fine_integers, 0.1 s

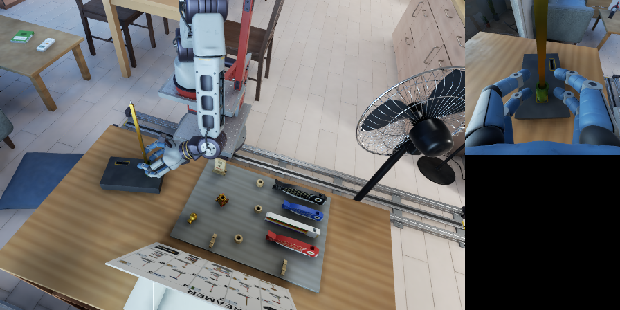R 781 30 103, 20 -83 -52, -97 -24 2, 38, tips 19 -27 147, 18 27 147, -18 27 146, -18 -26 146. Base. Camera 1245 404 854, -62 -12 -78, -30 95 9
78094,3039,10256,18238,-14030,10084,3751,1853,-2656,14687,1842,2695,14696,-1842,2650,14637,-1842,-2614,14625,0,0,0

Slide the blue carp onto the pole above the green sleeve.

77968,4610,12101,17544,-15913,10079,3742,1853,-2662,14685,1842,2622,14696,-1842,2582,14567,-1842,-2642,14554,3,19,0
